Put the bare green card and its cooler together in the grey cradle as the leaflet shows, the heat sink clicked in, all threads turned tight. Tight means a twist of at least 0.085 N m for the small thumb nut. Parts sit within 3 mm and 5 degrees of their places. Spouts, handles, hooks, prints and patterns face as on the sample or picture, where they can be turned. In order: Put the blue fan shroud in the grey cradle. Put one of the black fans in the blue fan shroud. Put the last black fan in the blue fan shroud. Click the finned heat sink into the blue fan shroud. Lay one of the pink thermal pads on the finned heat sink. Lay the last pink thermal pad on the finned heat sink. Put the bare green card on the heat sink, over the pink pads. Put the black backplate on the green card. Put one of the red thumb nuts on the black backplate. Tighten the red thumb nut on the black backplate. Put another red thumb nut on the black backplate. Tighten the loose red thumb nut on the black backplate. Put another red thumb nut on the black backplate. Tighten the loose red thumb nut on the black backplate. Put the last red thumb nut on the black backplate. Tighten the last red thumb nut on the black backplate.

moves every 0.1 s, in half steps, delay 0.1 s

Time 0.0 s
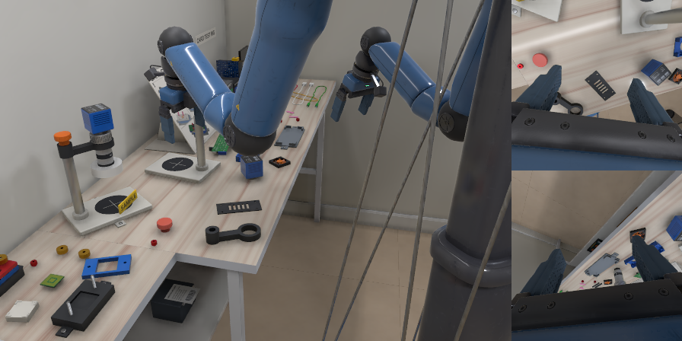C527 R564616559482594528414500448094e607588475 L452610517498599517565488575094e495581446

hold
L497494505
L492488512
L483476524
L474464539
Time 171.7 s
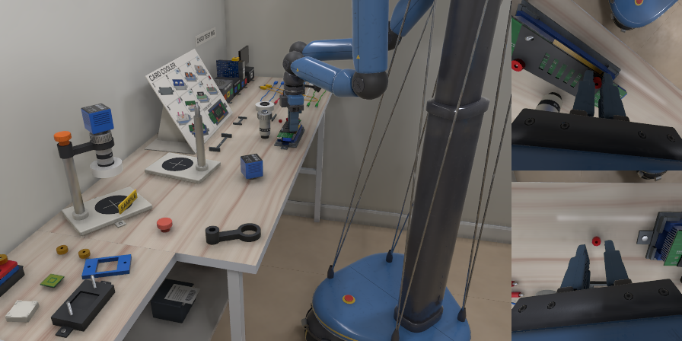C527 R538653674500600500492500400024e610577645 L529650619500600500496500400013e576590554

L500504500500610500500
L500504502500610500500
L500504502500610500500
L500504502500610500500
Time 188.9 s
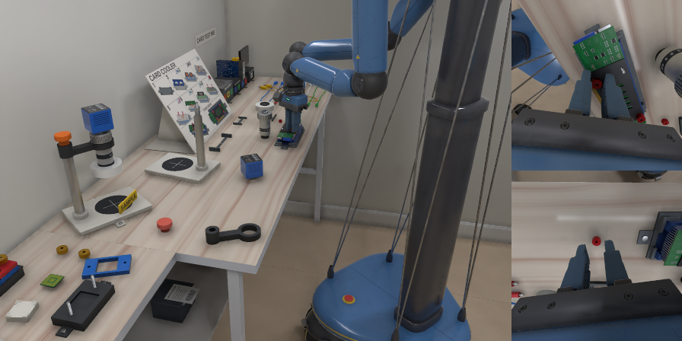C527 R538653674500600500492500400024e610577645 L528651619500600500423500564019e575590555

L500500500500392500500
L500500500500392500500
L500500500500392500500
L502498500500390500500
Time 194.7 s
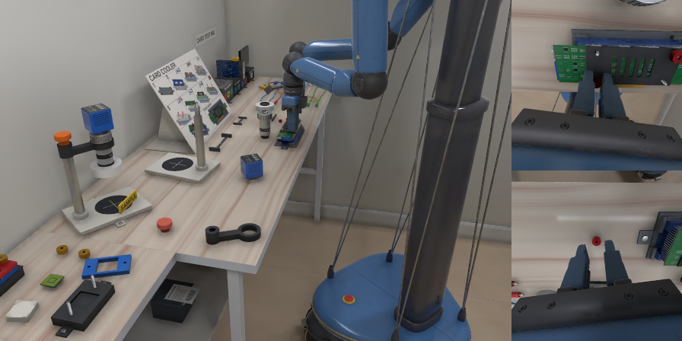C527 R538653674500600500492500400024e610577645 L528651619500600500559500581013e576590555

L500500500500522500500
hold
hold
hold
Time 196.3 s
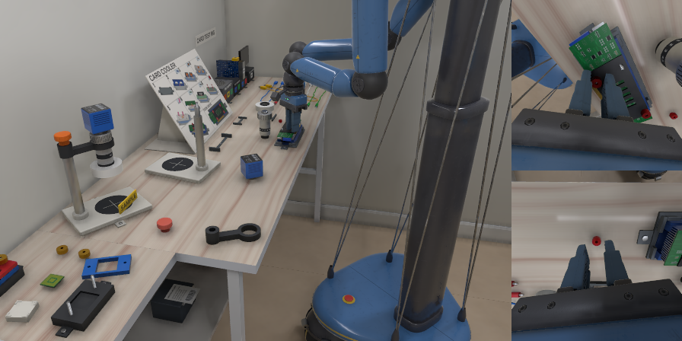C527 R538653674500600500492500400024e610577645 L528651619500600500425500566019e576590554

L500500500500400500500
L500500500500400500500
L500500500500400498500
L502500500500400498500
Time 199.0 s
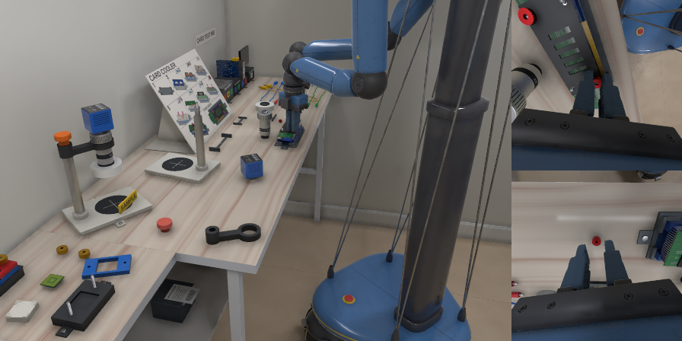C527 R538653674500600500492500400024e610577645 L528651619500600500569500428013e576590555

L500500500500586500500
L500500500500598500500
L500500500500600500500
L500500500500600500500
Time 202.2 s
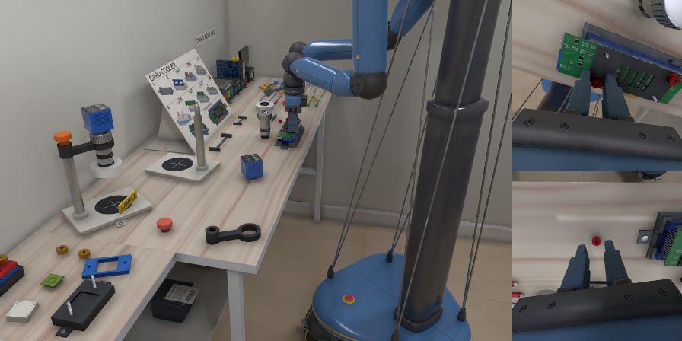C527 R538653674500600500492500400024e610577645 L528651619500600500512500599020e576590555

L500498500
R500506500 L500492500
R502514500 L500486500
R500524500 L500478500
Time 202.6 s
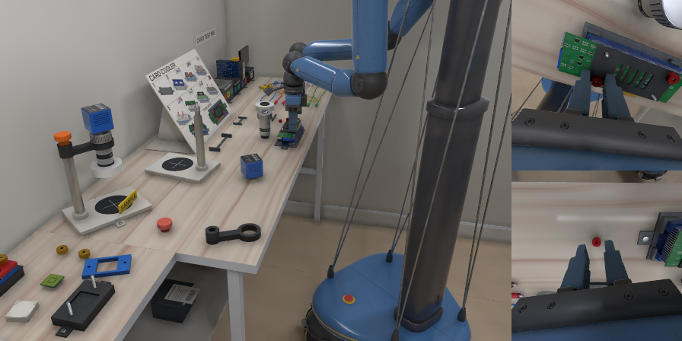C527 R538655674501600500492500400024e610576646 L528650619500600500512500599020e576590555

R500530502 L500470500
R500530502 L500466500
R500526500 L500468500
R500516500 L500476500
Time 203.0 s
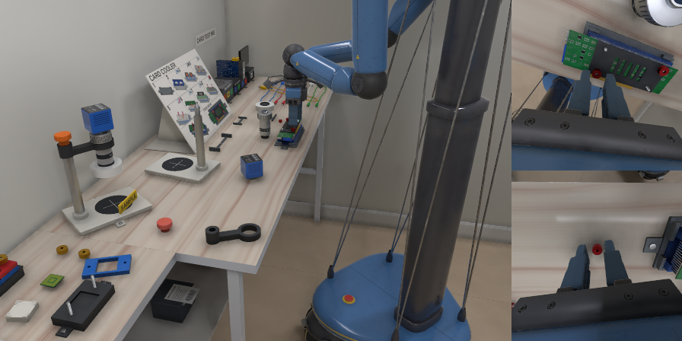C527 R538662674501600500492500400024e607575647 L528642619500600500512500599020e575590555

R500508500 L500484500
L500492500
hold
hold
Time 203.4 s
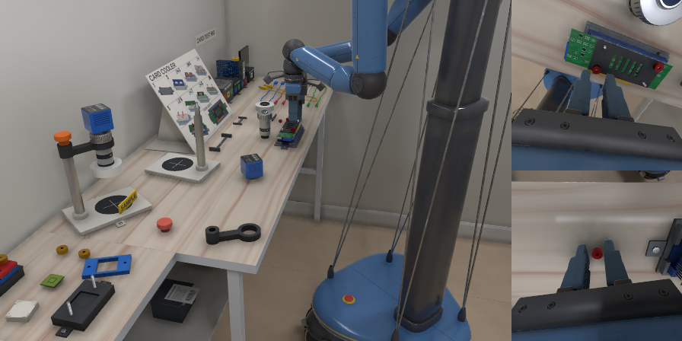C527 R538663674500600500492500400024e607574647 L528641619500600500512500599020e575590555

R500500500500502500476
hold
hold
hold
hold
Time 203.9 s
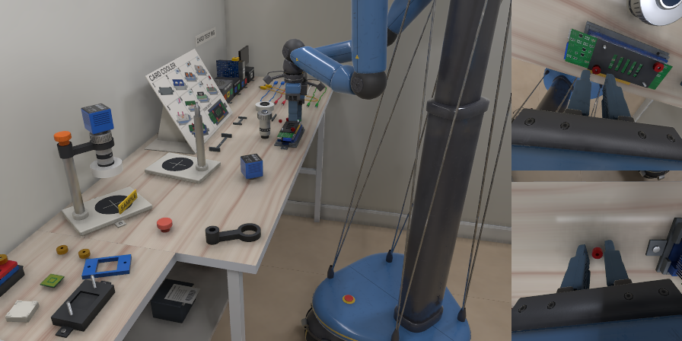C527 R538663674500600500491500400019e607574647 L528641619500600500512500599020e575590555

hold
hold
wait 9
R500494500 L500498500500460500504
R500486500 L500498500500418500500
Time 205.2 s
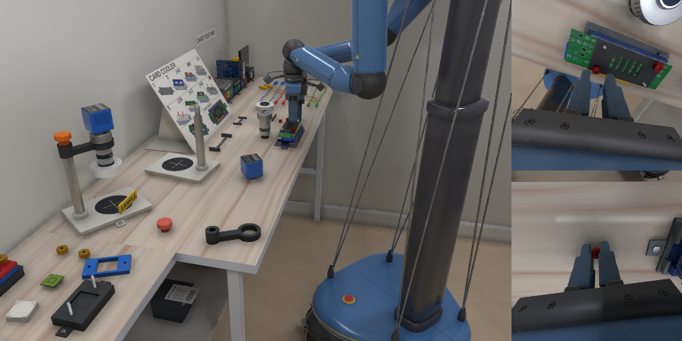C527 R538663674500600500491500400012e607574647 L528641619500600500508500600020e575590555

R502476500 L500500500500404500500
R504470499 L502500500500404500500
R511466504500502500500 L502500500500404500500
R521466510500504500500 L500500500500404500500
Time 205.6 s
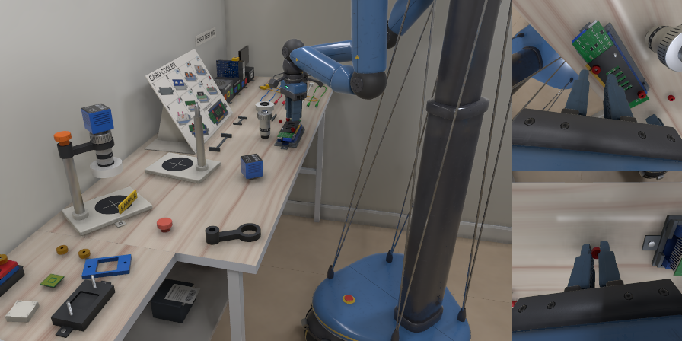C527 R538657674500600500491500400012e611577646 L528641619500600500440500580024e575590555

R539476520500508500500 L500500500500404500500
R554486529500512500500 L500498502500410500500
R567494534500516500500 L500496510500440500500
R576498538500516500500 L497496525500472500500
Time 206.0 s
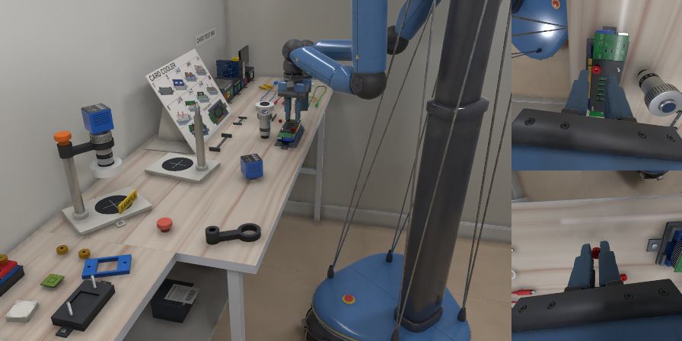C527 R550652680500600500482500402012e621582645 L528640620500600500402500521024e575590556

R571500535500516500500 L493498544500482500500
R558500530500514498500 L490502564500478500500
R540500522500510498500 L487508581500472500500
R526500515 L485514591500470500500
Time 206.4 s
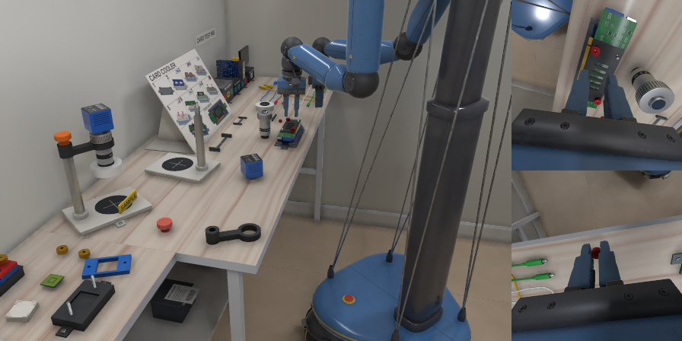C527 R562652687500600500472500404012e630586644 L527641631500600500400500506024e567591566

R514502507500502500500 L484518596500468500500
L484522596500466500500
L486524593500466500500
L487526591502468500500
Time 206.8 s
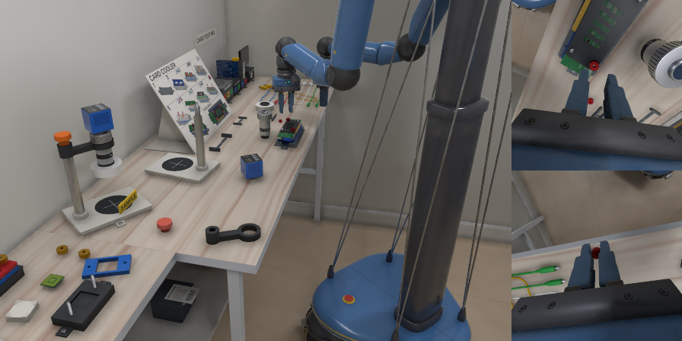C527 R565652688500600500471500404012e631586644 L523645652500600499402500481024e558589584

L489528580502472500500
L490528566502476500500
L492522545502482500500
L496514528500488502500
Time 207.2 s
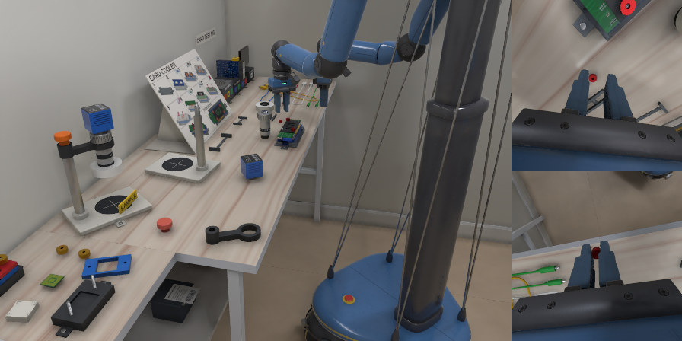C527 R565652688500600500471500404012e631586644 L521652669501600500408500461024e553584597

L500506510
L500500502
L500500498502500500500
hold
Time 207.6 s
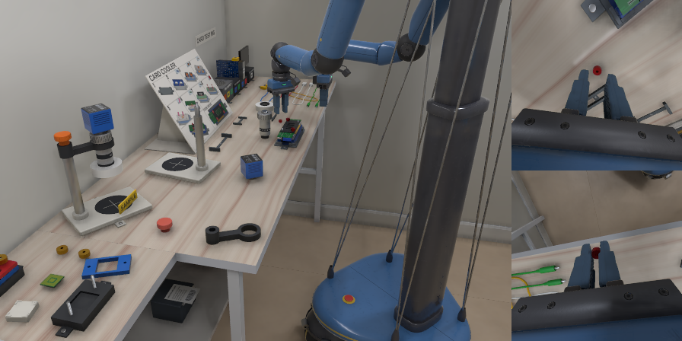C527 R565652688500600500471500404012e631586644 L520653671500600500409500458024e553584599

hold
L500506500
L500516500
L500524500
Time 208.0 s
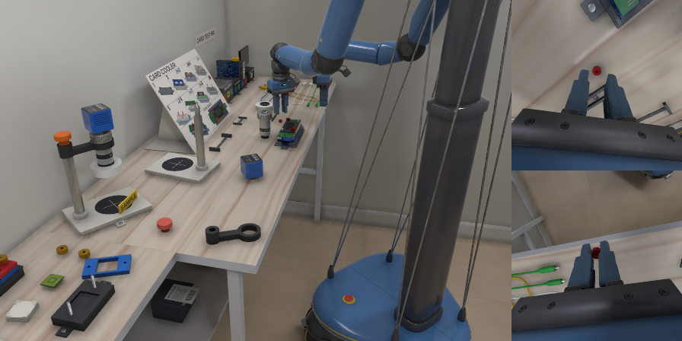C527 R565652688500600500471500404012e631586644 L520654671500600500409500458024e553584599

L500530500
L500530500
L500526500
L500518500
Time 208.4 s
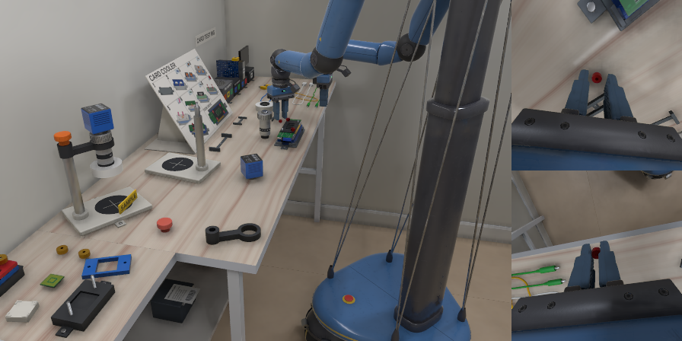C527 R565652688500600500471500404012e631586644 L520661671500600500409500458024e552583600

L500508500
L500502500
hold
hold
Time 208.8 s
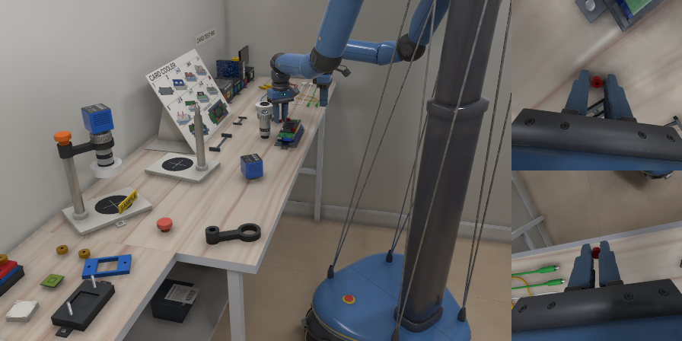C527 R565652688500600500471500404012e631586644 L520663671500600500409500458024e552583601

L500500500500500500476
hold
hold
hold
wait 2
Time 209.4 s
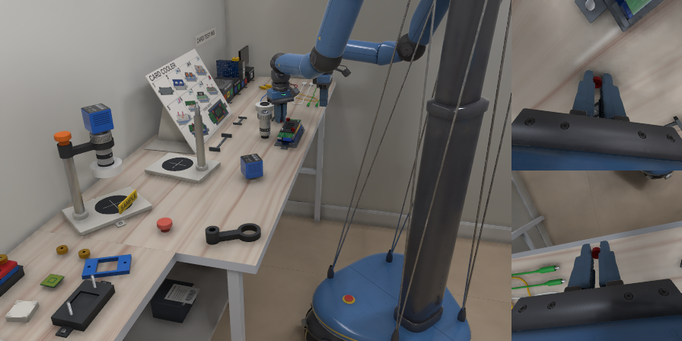C527 R565652688500600500471500404012e631586644 L520663671500600500409500458013e552583601

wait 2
L502492500
L502482498
L499472496
L500464492500498500500
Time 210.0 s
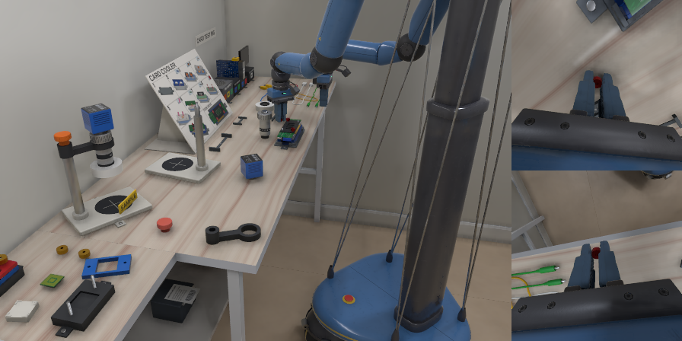C527 R565652688500600500471500404012e631586644 L520660671500600500409500458013e552584599

L501458475500492500500
L499456457498486500500
L500460434498478498500
L502464416500472498500
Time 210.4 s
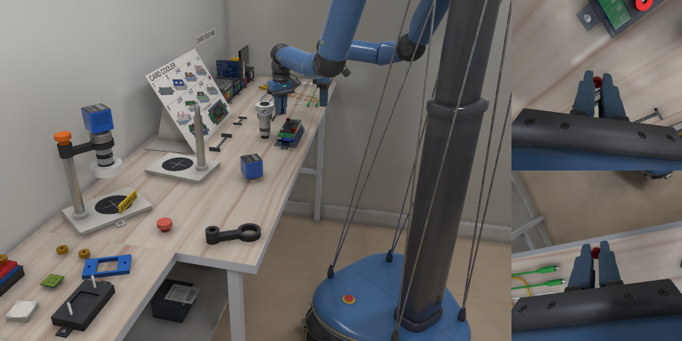C527 R565652688500600500471500404012e631586644 L520651664500600500413500451013e555587590

L503464405500470500500
L504466399498470500500
L504478397498468500500
L500492400500468500500
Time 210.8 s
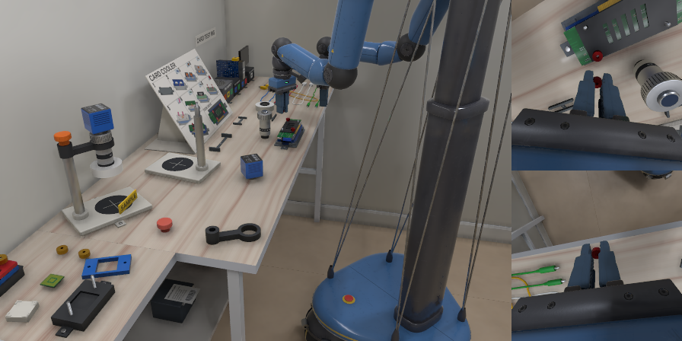C527 R565652688500600500471500404012e631586644 L521643643500600500426500432013e563591573

L495504411500472500500
L491512424498478500500
L492514444498484500500
L495512466498490500500
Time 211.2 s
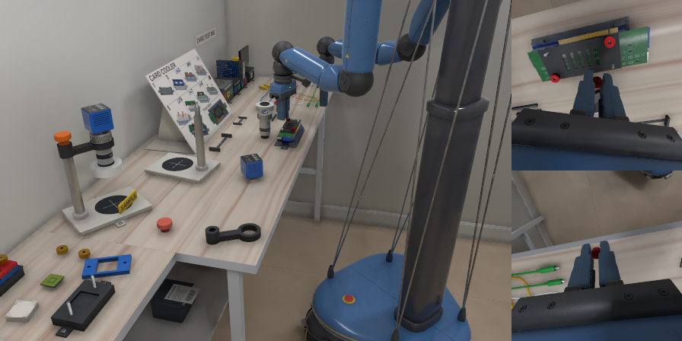C527 R565652688500600500471500404012e631586644 L520644625500600500441500419013e570591562

L498506484
hold
L500500500500500500500
hold
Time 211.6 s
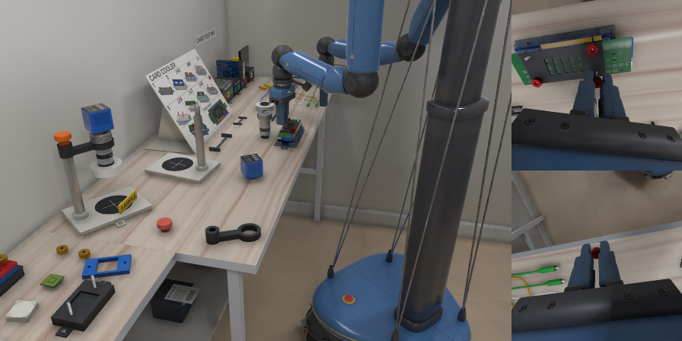C527 R565652688500600500471500404012e631586644 L519646622500600500444500417013e571591561

hold
L500502500
L500504500
L500506500
L502510500
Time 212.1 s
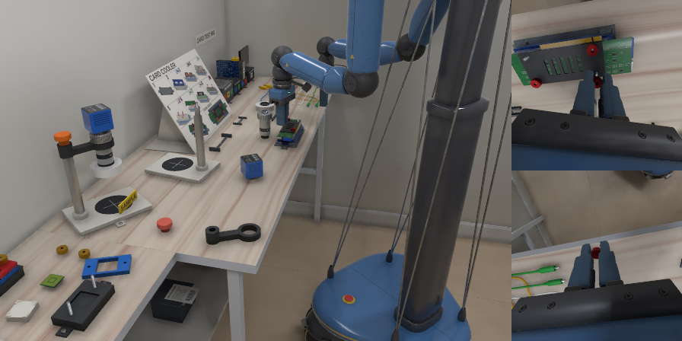C527 R565652688500600500471500404012e631586644 L519647621500600500444500417013e571591561

L502512500
L500514500
L500512500
L500510500
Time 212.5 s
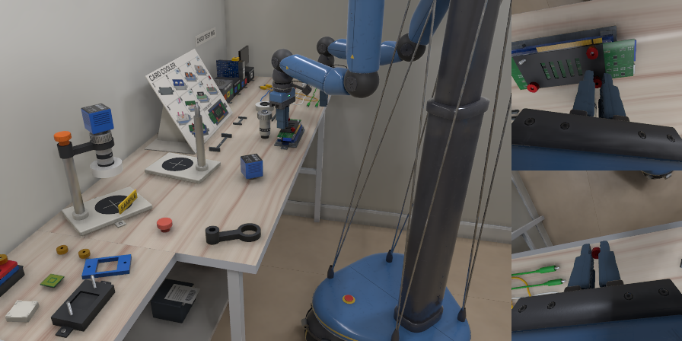C527 R565652688500600500471500404012e631586644 L519650622500600500444500417013e571591561

hold
L500504500
hold
hold
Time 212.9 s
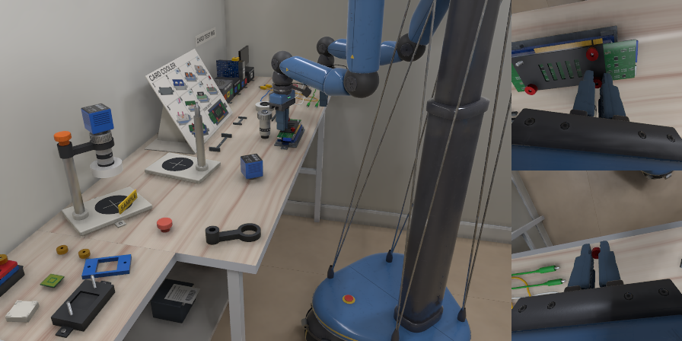C527 R565652688500600500471500404012e631586644 L519650622500600500444500417012e571591561

L500500500500542500500
L500500500500588500500
L500502500500602500500
L502502500500604500500
